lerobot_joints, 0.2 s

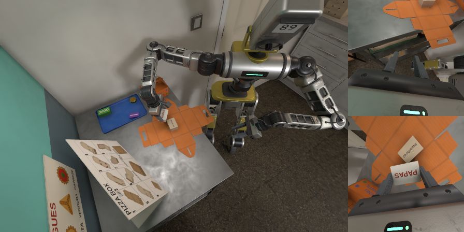R joints 88 112 -94 119 102 -90 -79, 220 -447 949, -11 22 -97, 99 -7 -13, 68. L joints 50 38 -73 130 -116 56 -6, 293 -40 925, 2 -72 -69, -100 -2 0, 40. Torso joints 421. Base. Camera 723 -297 1696, -55 -9 -83, -11 99 -4
{"right_j1.pos": 88.4, "right_j2.pos": 112.4, "right_j3.pos": -93.6, "right_j4.pos": 118.7, "right_j5.pos": 101.5, "right_j6.pos": -90.1, "right_j7.pos": -79.4, "right_grip.pos": 62, "left_j1.pos": 49.6, "left_j2.pos": 38.0, "left_j3.pos": -72.6, "left_j4.pos": 130.1, "left_j5.pos": -116.0, "left_j6.pos": 56.3, "left_j7.pos": -5.6, "left_grip.pos": 36, "t1.pos": 420.5, "forward.pos": 0.0, "left.pos": 0.0, "turn_left.pos": 0.0}

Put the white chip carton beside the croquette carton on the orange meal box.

{"right_j1.pos": 88.0, "right_j2.pos": 110.3, "right_j3.pos": -95.5, "right_j4.pos": 124.4, "right_j5.pos": 105.1, "right_j6.pos": -88.1, "right_j7.pos": -89.5, "right_grip.pos": 58, "left_j1.pos": 49.6, "left_j2.pos": 37.9, "left_j3.pos": -72.6, "left_j4.pos": 130.1, "left_j5.pos": -115.9, "left_j6.pos": 56.3, "left_j7.pos": -5.6, "left_grip.pos": 36, "t1.pos": 420.4, "forward.pos": 0.0, "left.pos": 0.0, "turn_left.pos": 0.0}
